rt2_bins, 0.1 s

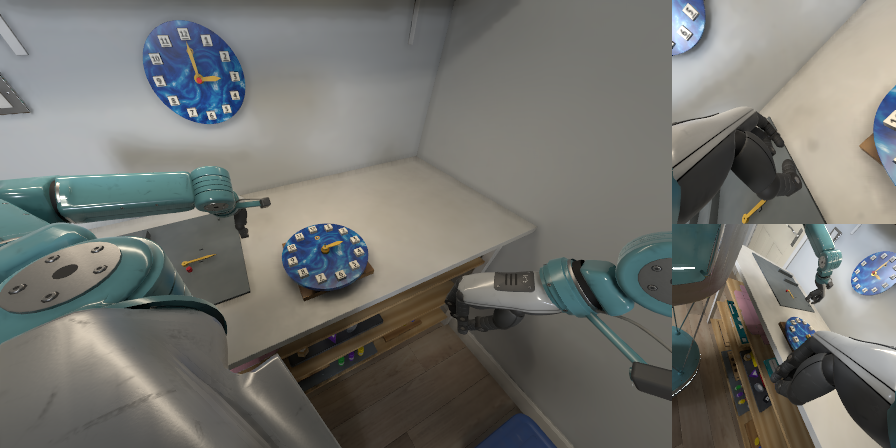R 420 40 143, 0 0 -100, -26 97 0, 0, tips 11 42 121, 22 48 125, 3 51 126. L 283 568 84, 0 0 -100, -37 -93 -1, 13, tips 17 -27 106, 17 -67 108, 6 -43 74. Base. Head 47 41. Camera 153 62 503, 52 55 -66, 73 -68 0

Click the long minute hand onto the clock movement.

0 128 128 128 128 128 128 255 128 128 128 128 128 128 128 128 128 106 139 128 127 128 129 221 128 128 128 128 128 128 128 128 128 128 128 128 128 128
